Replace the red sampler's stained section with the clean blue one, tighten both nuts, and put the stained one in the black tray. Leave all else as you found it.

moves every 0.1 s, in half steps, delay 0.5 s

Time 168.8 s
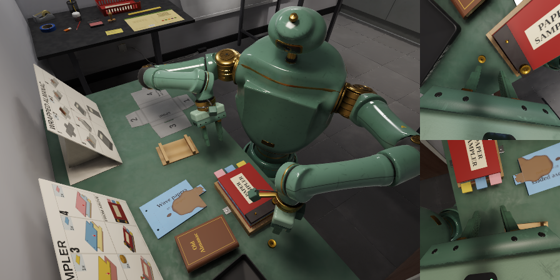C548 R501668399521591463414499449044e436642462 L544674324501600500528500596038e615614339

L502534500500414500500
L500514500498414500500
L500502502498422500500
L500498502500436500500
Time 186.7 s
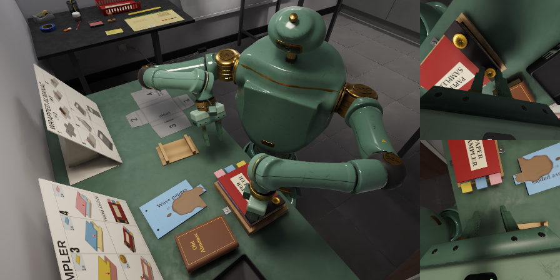C548 R501668399521591463414499449044e436642462 L530678336500600500453500412024e603628338

L498498498500624502500
L496498497500622502500
L496498497498624502500
L496498497498624502500
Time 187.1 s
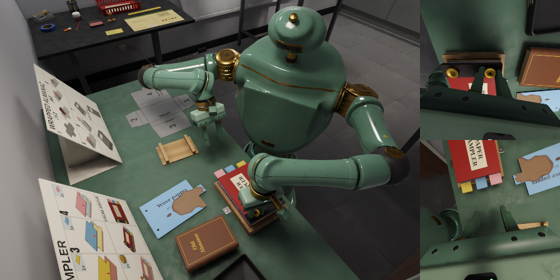C548 R501668399521591463414499449044e436642462 L531679336500600501402500482024e603624339

L496498499500624502500
L496498499500624502500
L496498499500624502500
L494498499500622502500
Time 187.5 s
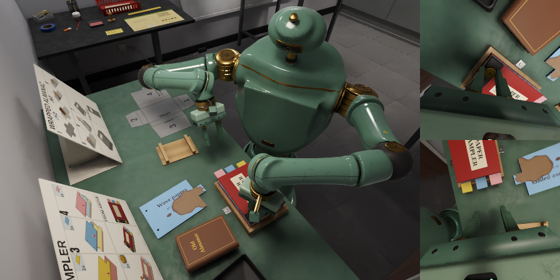C548 R501668399521591463414499449044e436642462 L531679336501600501418500557024e603620339

L494498499502624502500
L496498501502622502500
L496498501500622502500
L496498501500624500500
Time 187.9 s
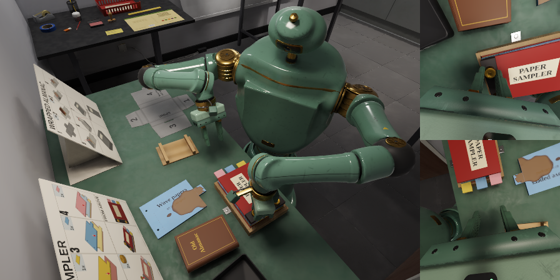C548 R501668399521591463414499449044e436642462 L531679336501600500504500600024e602617340

L496498501500624500500
L496498501500624500500
L496498501500624500500
L498498502500614500500
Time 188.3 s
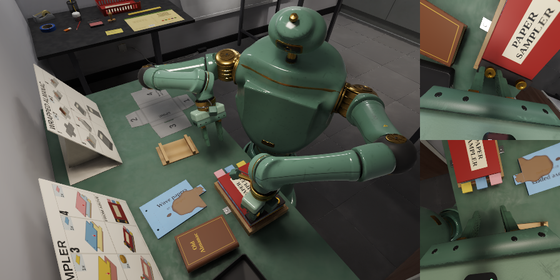C548 R501668399521591464414499449044e436642462 L531679336500600500573500568024e602615341

L498498502500574500500
L498498502500528500500
L498498502500506500500
hold
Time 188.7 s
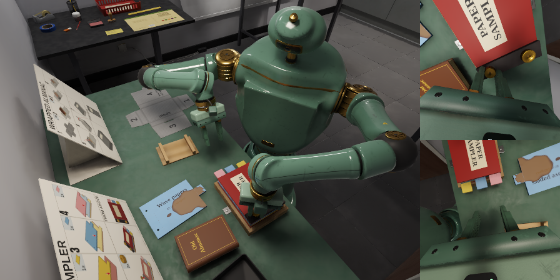C548 R501668399521591463414499449044e436642462 L531679336500600500599500485024e602613341

L498498502500492500510
L498498502500452500507
L500498502500406500500
L502498500500382500500
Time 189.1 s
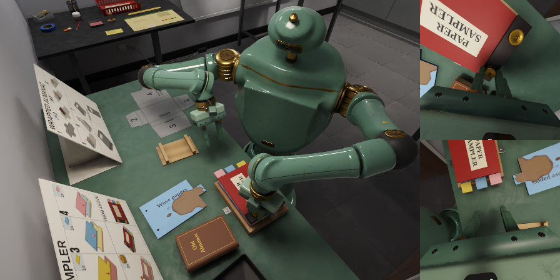C548 R501668399521591463414499449044e436642462 L531679336500600500577500436024e602612342

L502498500500378500500
L500500500500378500500
L500500502500378502500
L500500502500380502500
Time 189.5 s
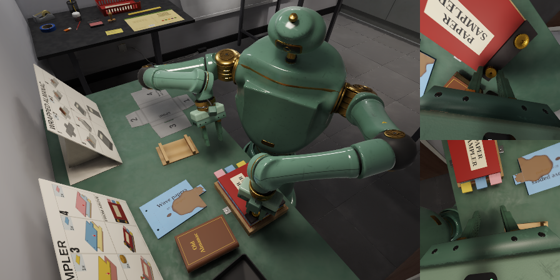C548 R501668399521591463414499449044e436642462 L530679336500600500590500456031e602612342

L502498500500378500500
L502498500500378500500
L502498502500378500500
L500500502500378500500
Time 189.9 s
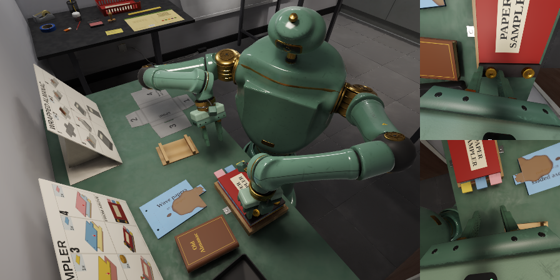C548 R501668399521591463414499449044e436642462 L530679336500600500591500542031e602614341

L500500500500378500500
L500498500500380500500
L502498502500380500500
L502500502500378500500e503522494
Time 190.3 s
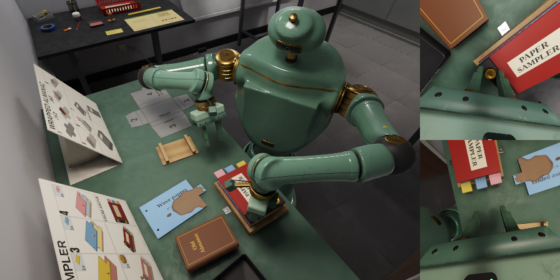C548 R501668399521591463414499449044e436642462 L530679336500600500524500597031e602616341

L500500502500378500500
L500500500500378500500
L502498500500378500500
L502498502500378498500
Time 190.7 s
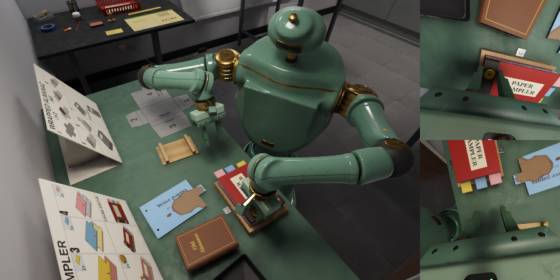C548 R501668399521591463414499449044e436642462 L530678336500600501439500579031e602618340

L500498502500380498500
L500500502500380500500
L500500500498378500500
L502500500500378500500
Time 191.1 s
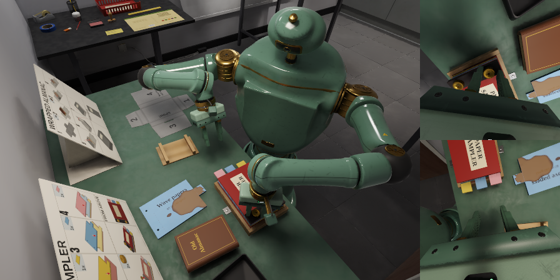C548 R501668399521591464414499449044e436642462 L530678336500600500401500513031e603622339

L502500502500394500482
L502498502500478500500
L500498500500568500500
L500498500500614500500
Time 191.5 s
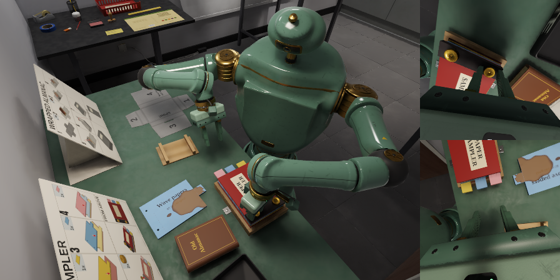C548 R501668399521591463414499449044e436642462 L530678336500600500428500431031e603625338

L500498500500622500500
L500498500500622500500
L500498498500622500500
L498498498500622500500
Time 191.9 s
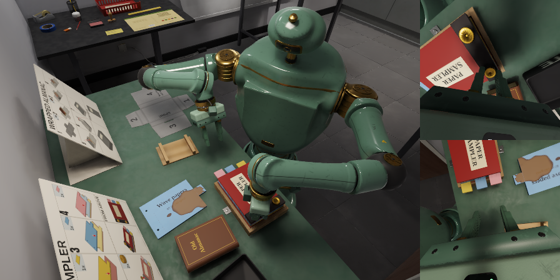C548 R501668399521591464414499449044e436642462 L530678336500600500480500402024e603628338

L498498498498622500500
L498498498498622502500
L496498497500622502500
L496498497500622502500
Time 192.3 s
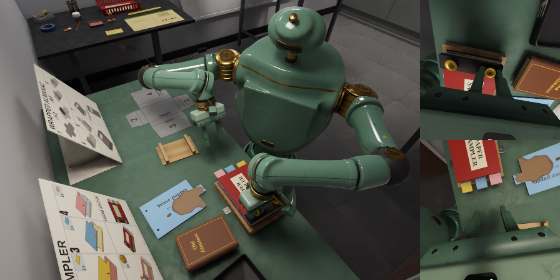C548 R501668399521591463414499449044e436642462 L531678337500600500408500461024e603624339

L496498497500622502500
L496498497500622502500
L494498499500624502500
L494498499500622502500
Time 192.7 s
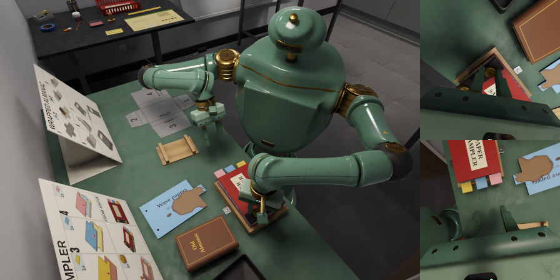C548 R501668399521591463414499449044e436642462 L531679337501600501412500547024e603621339

L494498499500622502500
L494498499502622502500
L494498501502624502500
L496498501502622502500
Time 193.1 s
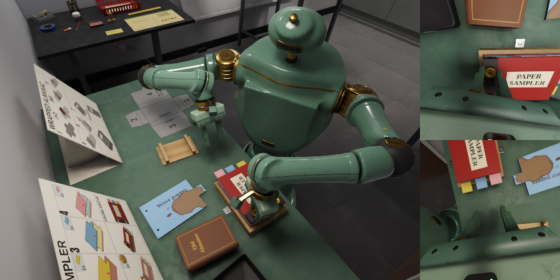C548 R501668399521591463414499449044e436642462 L531679336501600500482500598024e602617340

L496498501500622502500
L496498501500622500500
L496498501500622500500
L496498501500624500500
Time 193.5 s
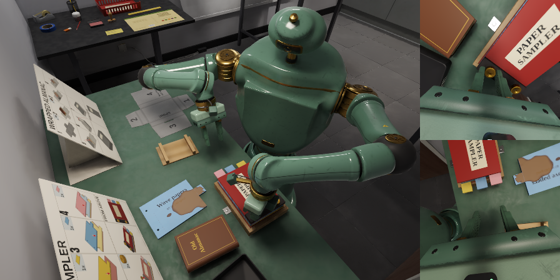C548 R501668399521591463414499449044e436642462 L531679336501600500565499576024e602615341

L498498502500616500500
L498498502500572500500
L498498502500526500500
hold
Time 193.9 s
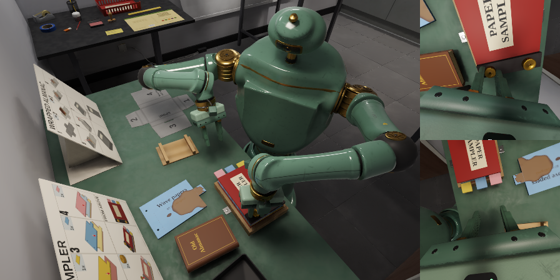C548 R501668399521591463414499449044e436642462 L531679336500600500600500497024e602613341

hold
L498498502500452500510
L498498502500404500507
L500498502500382500500
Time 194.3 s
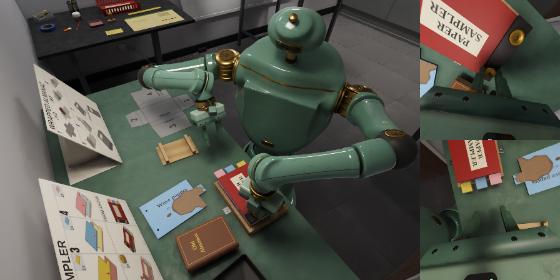C548 R501668399521591463414499449044e436642462 L531679336500600500577500436024e602612342

L502498500500382500500
L502500500500382502500
L500500502500382502500
L500500502500382500500
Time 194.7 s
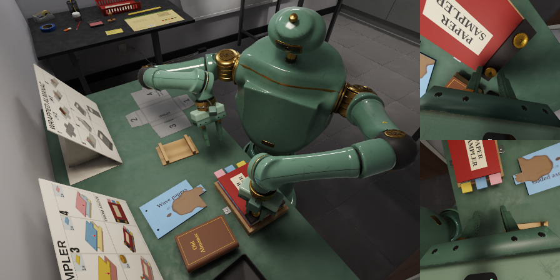C548 R501668399521591463414499449044e436642462 L530679336500600500589500455034e602612342

L502498500500382500500
L502498500500384500500
L502500502500384500500
L500500502500382500500
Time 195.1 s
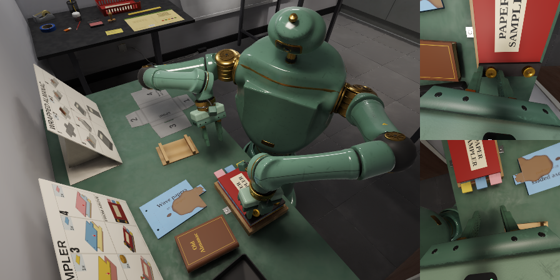C548 R501668399521591463414499449044e436642462 L530679336500600500592500539031e602614341

L500500500500382500500
L502498500500382500500
L502498500500382500500
L500500502500382500500
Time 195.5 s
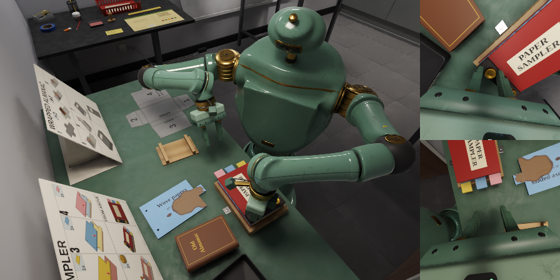C548 R501668399521591463414499449044e436642462 L530679336500600500540500591031e602615341

L500500502498382500500
L500498502498384500500e503520496
L502500500500382500500
L502500500500382500500
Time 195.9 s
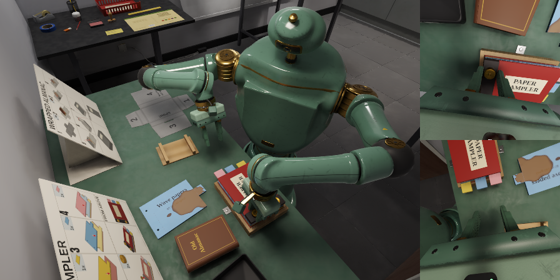C548 R501668399521591463414499449044e436642462 L530679336500600501447500585031e602618340

L500500502500384500500
L500500502500384500500
L502500502500382500500
L502498500500382500500
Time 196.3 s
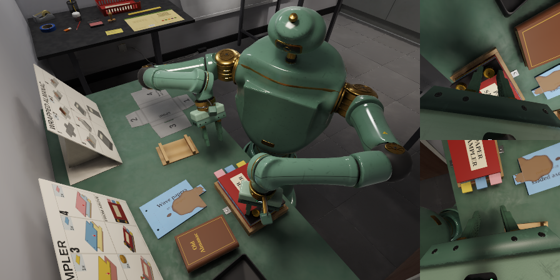C548 R501668399521591463414499449044e436642462 L530678336500600500401500514031e603621339

L502500502500382500500
L500500502500382500500
L500500502500390500500
L500498500500430500500
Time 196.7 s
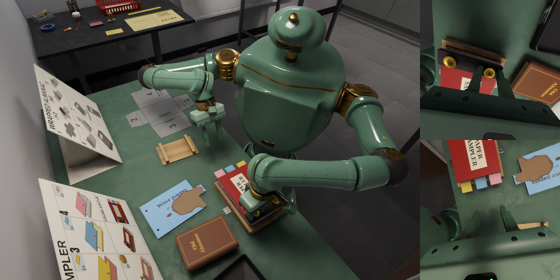C548 R501668399521591464414499449044e436642462 L530679336500600500425500434031e603625339

hold
hold
hold
L502498502500546500469
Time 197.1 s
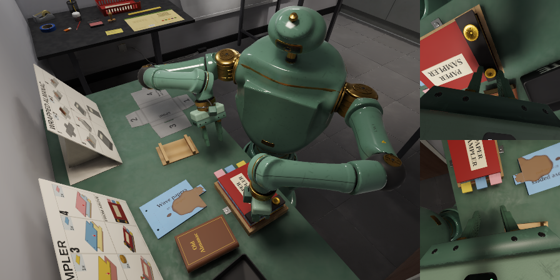C548 R501668399521591463414499449044e436642462 L530679336500600500502500400031e603629338

L500498500500592500500
L500498502500610500500
L500498500500612500500
L500498500500612500500
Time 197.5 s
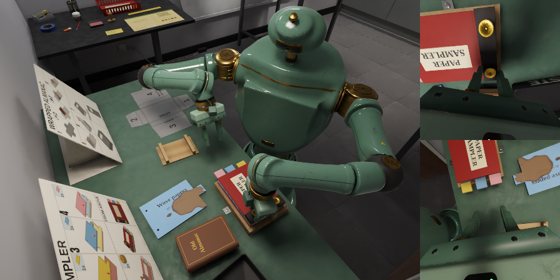C548 R501668399521591463414499449044e436642462 L530679336500600500522500402031e603630338

L500498500500612500500
L500498498500612500500
L500498498500612500500
L498498498500612500500
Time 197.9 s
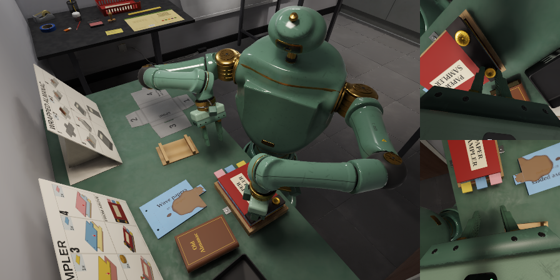C548 R501668399521591463414499449044e436642462 L530679336500600500470500405023e603628338

L498498498498612500500
L498498498498612502500
L496498497500612502500
L496498497500614502500
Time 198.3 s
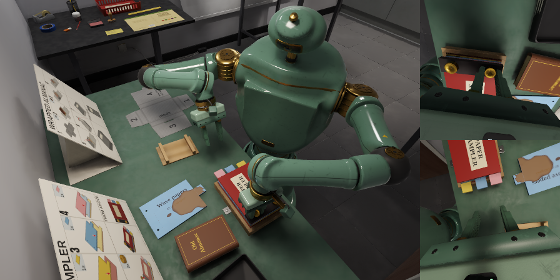C548 R501668399521591463414499449044e436642462 L531679337500600500410500457023e603624339

L496498497500612502500
L494498497500612502500
L494498499500610502500
L494498499500592502500
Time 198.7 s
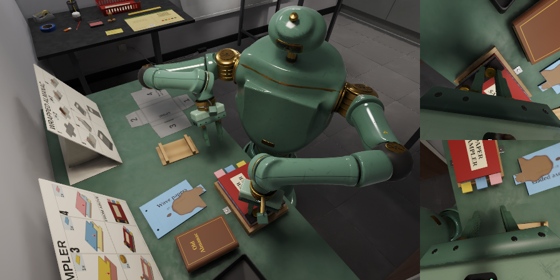C548 R501668399521591463414499449044e436642462 L531679337501600501412500547023e603620339

L494498499500572502500
L494498499500562502500
L494498501500560502500
L494498501500560502500
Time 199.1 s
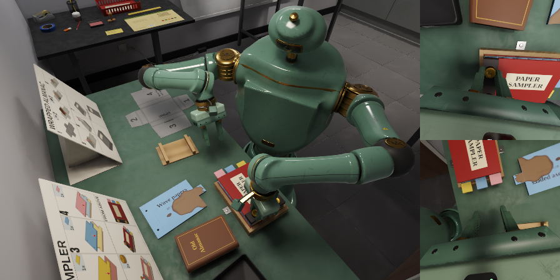C548 R501668399521591463414499449044e436642462 L531679336501600500474500597023e602618340

L494498501502560502500
L494498501502560502500
L494498501500560502500
L494498501500560502500
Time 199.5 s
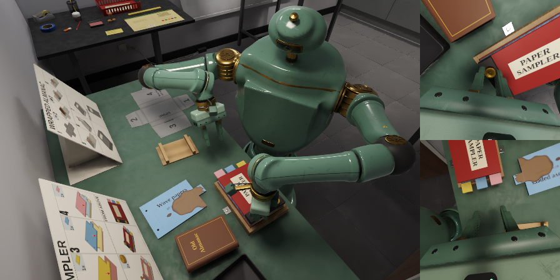C548 R501668399521591463414499449044e436642462 L531679336501600500527500596023e602616341

L494498501500560502500
L496498501502560502500
L496498501502558502500
L500500500498482500500
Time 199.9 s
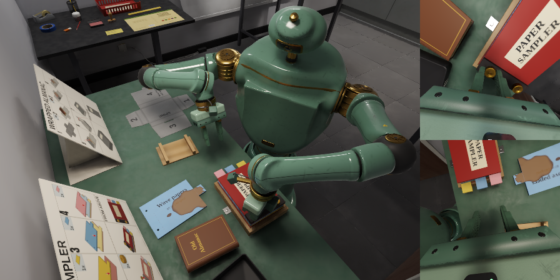C548 R501668399521591463414499449044e436642462 L531679336501600500561499579023e602615341

hold
hold
hold
hold
